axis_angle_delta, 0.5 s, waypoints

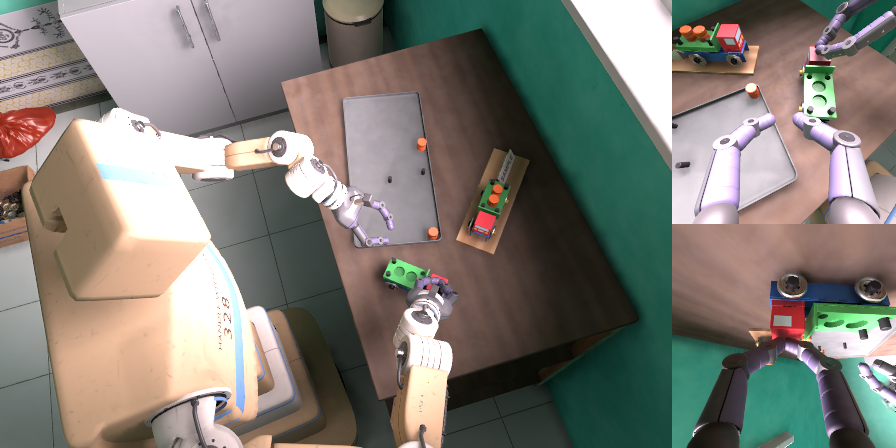R 514 -67 82, 52 49 -70, -68 73 0, 0, tips 0 -4 145, 0 5 146. L 455 80 100, 55 -48 -69, -66 -75 0, 20, tips 0 18 145, 0 -18 146. Base. Camera 222 -399 1257, 11 42 -90, 93 -37 -6

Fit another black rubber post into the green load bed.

right position: -0.1 0.0 -0.3; rotation: -0.62 0.79 0.01 0.3; thumb: 0.0 2.0 -1.2; index: 0.0 -3.2 -2.0
left position: 3.2 11.9 -2.0; rotation: 0.02 0.07 1.00 22.1; gripper: 2.1; thumb: 0.0 0.1 0.1; index: 0.0 -0.1 0.1
base: 0.0 0.0 0.0
